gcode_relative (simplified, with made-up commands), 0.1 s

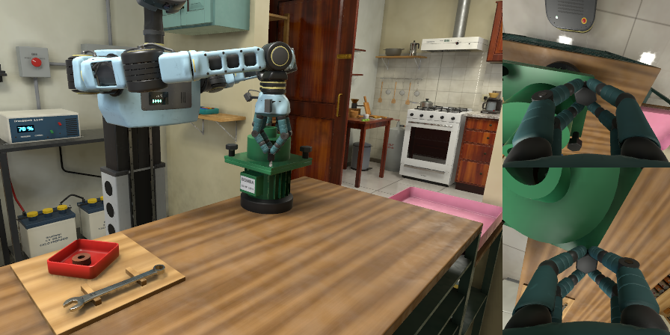R 533 10 1075, 0 0 -100, 92 38 0, 1, tips 20 -7 131, 19 11 131, -19 10 132, -19 -9 131. L 396 169 1072, 0 0 -100, -10 100 0, 4, tips 19 8 131, 19 -12 131, -19 -10 132, -19 9 131. Base. Camera 1072 -701 1253, -63 74 -25, 76 65 3

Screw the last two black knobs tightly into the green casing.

T1 G91 G1 X-0.1 Y-1.2 Z0.0 A0.0 B0.0 C0.0 S0.0
T2 G91 G1 X0.0 Y0.0 Z0.0 A0.0 B0.0 C0.0 S0.0
